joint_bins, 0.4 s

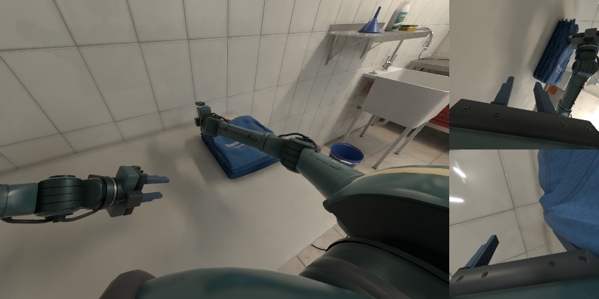R joints 61 30 -64 64 -2 -36 -20, 765 -261 927, 96 -9 -28, -28 1 -96, 109. L joints 111 30 -133 115 -130 6 -42, 442 -10 914, 26 -72 -64, 21 -61 77, 41. Torso joints 358. Base. Head -28 40. Camera 104 -40 1296, 68 -36 -64, -47 -88 0

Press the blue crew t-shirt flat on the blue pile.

128 131 128 127 130 132 127 254 128 128 128 128 128 128 128 96 128 128 128 128 128 128
